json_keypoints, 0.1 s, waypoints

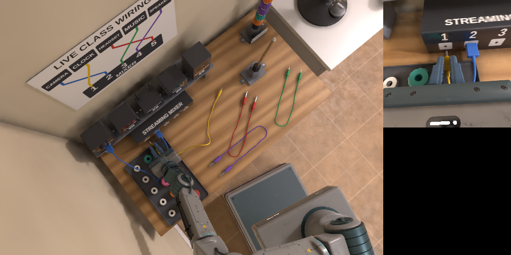R 610 420 29, 83 17 -53, 21 -98 2, 11. Camera 455 333 1206, 13 -7 -99, -45 -89 0
{"arm": {"points": [510.8, 399.6, 92.8, 607.0, 435.0, 28.6, 613.5, 405.1, 29.2]}}

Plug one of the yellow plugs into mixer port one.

{"arm": {"points": [511.9, 401.3, 92.7, 609.2, 431.7, 28.6, 613.5, 412.2, 28.9]}}
